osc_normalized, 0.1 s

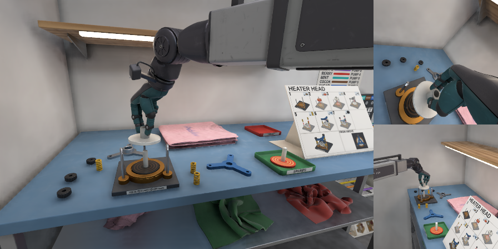R 542 450 149, 0 0 -100, 83 56 0, 17, tips 15 30 122, 24 60 122, 6 63 123, -8 28 67, -17 31 57. Base. Camera 68 422 291, 95 -18 -26, -18 -98 2

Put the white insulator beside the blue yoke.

[0.034, -0.057, 0.032, 0.000, 0.000, 0.000, 0.96, 0.000, 0.000, 0.000, 0.000, 0.000, 0.000, 0.000, 0.000, 0.000, 0.000, 0.000, 0.000, 0.000, 0.000, 0.000, 0.000, 0.000, 0.000]
